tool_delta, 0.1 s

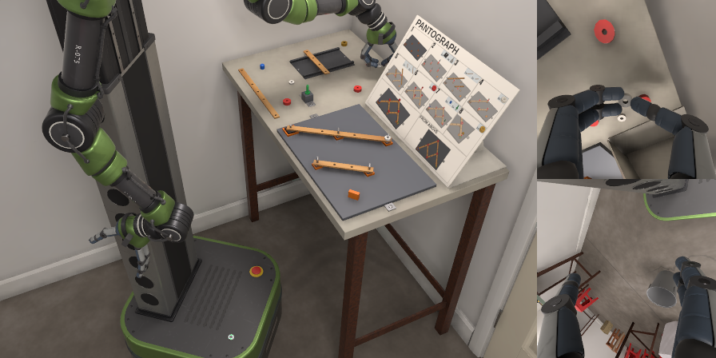R -435 1151 947, -53 85 4, 80 52 -30, 126, tips 0 -75 146, 12 74 147, -12 74 147. L 319 1020 1597, 4 100 0, 98 -4 -19, 8, tips 0 14 129, 12 -11 131, -12 -12 130. Base. Camera 1869, -3 69 73, 100 4 0

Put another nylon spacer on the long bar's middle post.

R500500500 L496498495500500500498t500499500i500501500m500501500 B500500500
